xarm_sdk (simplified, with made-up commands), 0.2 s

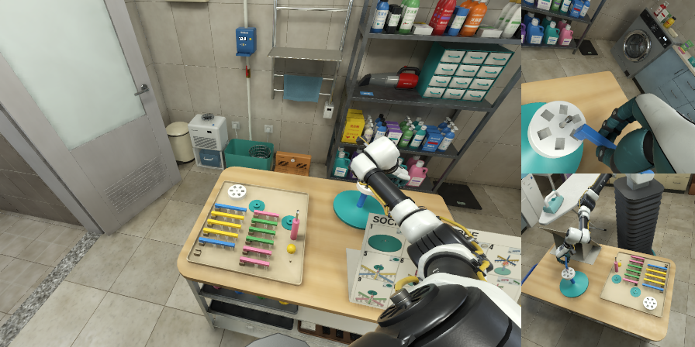R 342 -716 201, -1 0 -100, -16 -99 0, 6, tips 15 36 124, 22 57 125, 7 57 125, -10 42 56, -22 42 51. Base. Head -30 42. Camera 64 -49 790, 64 -37 -67, -50 -87 0
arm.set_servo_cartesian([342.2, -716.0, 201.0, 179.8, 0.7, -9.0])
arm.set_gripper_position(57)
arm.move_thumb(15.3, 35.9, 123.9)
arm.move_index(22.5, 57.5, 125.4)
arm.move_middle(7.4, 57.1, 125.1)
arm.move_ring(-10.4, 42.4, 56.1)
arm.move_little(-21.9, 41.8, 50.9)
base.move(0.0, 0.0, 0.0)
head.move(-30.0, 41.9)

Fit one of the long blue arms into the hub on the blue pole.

arm.set_servo_cartesian([341.2, -716.3, 195.9, 179.7, 0.6, -9.1])
arm.set_gripper_position(0)
arm.move_thumb(17.7, 59.0, 114.8)
arm.move_index(20.6, 44.1, 120.2)
arm.move_middle(5.9, 45.7, 119.2)
arm.move_ring(-10.6, 42.6, 55.8)
arm.move_little(-21.4, 41.3, 51.6)
base.move(0.0, -0.1, 0.0)
